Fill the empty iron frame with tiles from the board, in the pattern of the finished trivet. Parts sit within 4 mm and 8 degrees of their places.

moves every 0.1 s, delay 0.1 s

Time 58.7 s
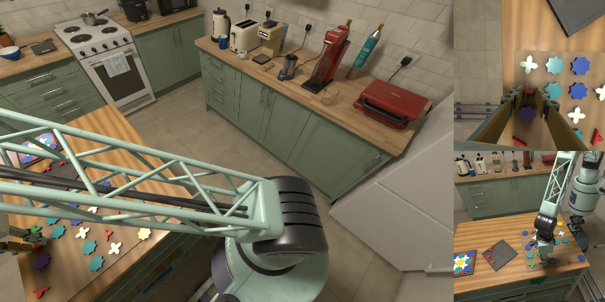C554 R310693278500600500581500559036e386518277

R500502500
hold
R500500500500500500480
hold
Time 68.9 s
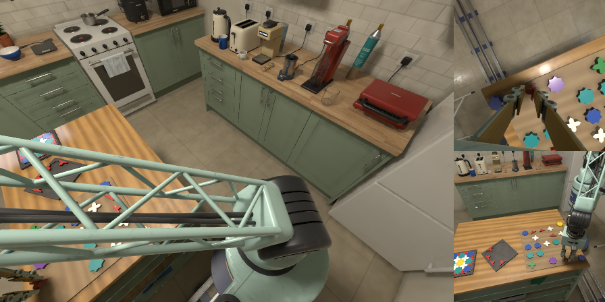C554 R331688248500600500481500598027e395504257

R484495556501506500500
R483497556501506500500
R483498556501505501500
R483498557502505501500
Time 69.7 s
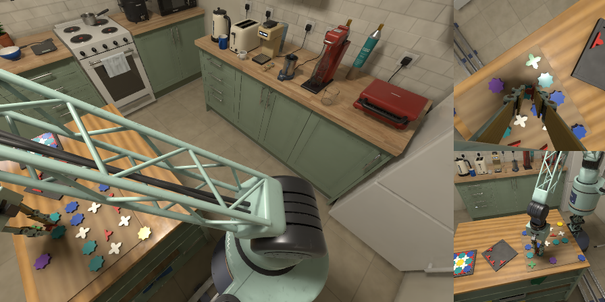C554 R318685295501600499498501600027e391509289

R483500557501505501500
R484500556502505501500
R484501556502506501500
R483501556502506501500
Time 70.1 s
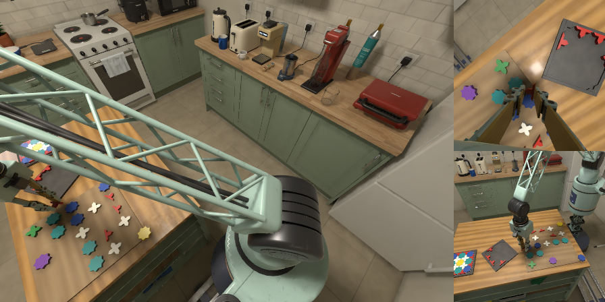C554 R311685319501600498506502600027e390515304

R483502557501505501500
R483502556501505501500
R483502556501506501500
R484503553502506501500
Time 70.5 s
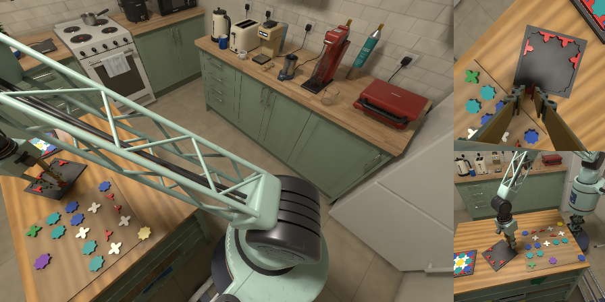C554 R304685342501600498514501599027e389524318

R486504549502505501500
R488504541502504502500
R489505534502504502500
R492505524
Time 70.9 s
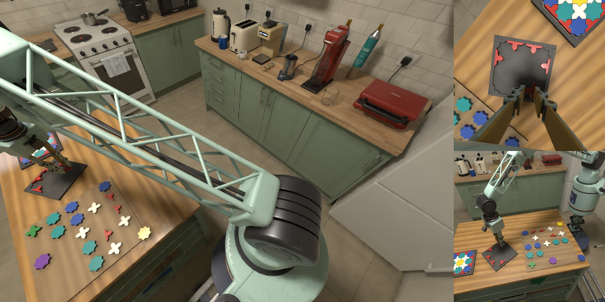C554 R298687363501600499521501598027e388534330

R494506516
R497506508
R499506502
R500506499
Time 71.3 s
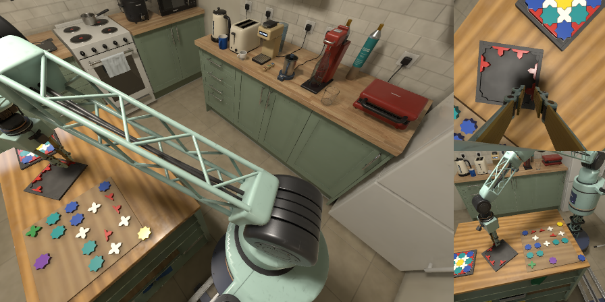C554 R296689371500600500523500597027e387540334

R500504499
hold
hold
hold
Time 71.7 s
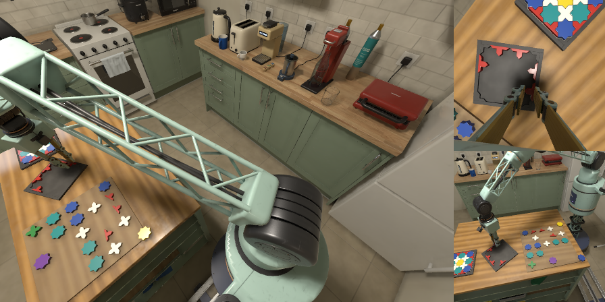C554 R296691371500600500523500597027e387540333

R500501500
R500502500
R500506500
R500509500
R500509500
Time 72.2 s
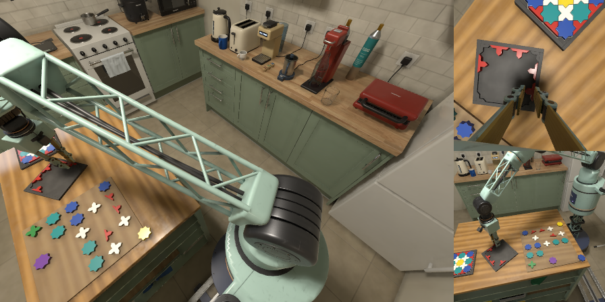C554 R296692371500600500523500597027e386541334

R500506500
R500502500
hold
hold
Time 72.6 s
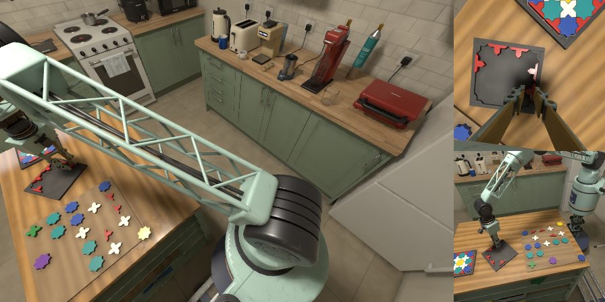C554 R296694371500600500523500597027e386543334

R500500500500500500510
R500500500500500500506
hold
hold
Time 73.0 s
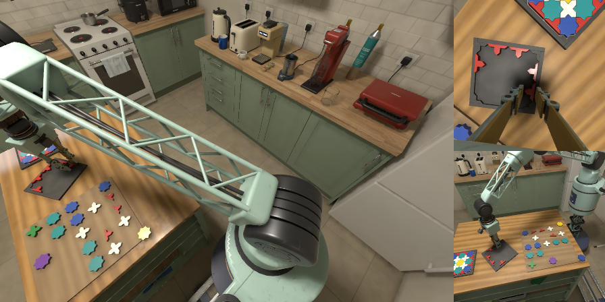C554 R296694371500600500523500597037e386543334

R500499500
R500494500
R501489499500500500503
R507486493500502500500
